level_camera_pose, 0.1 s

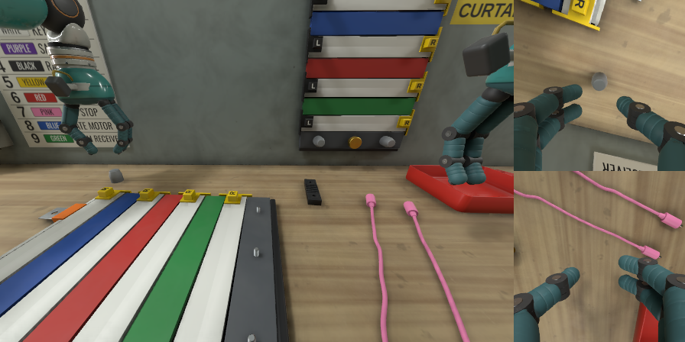R 256 91 173, 0 100 0, -4 0 100, 40, tips 0 -30 146, 12 28 147, -12 28 147. L -327 112 384, 2 100 0, -98 2 -22, 36, tips 0 27 146, 12 -26 147, -12 -26 147. Base. Head 0 24. Camera 1056, 0 41 91, 100 0 0
R564523293500600500496500600040t500500500i500500500m500500500 L418528346502600500402502478036t500500500i500500500m500500500 B500500500 E500500

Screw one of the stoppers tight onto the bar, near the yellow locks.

L418534346502600500402502478036 E499500
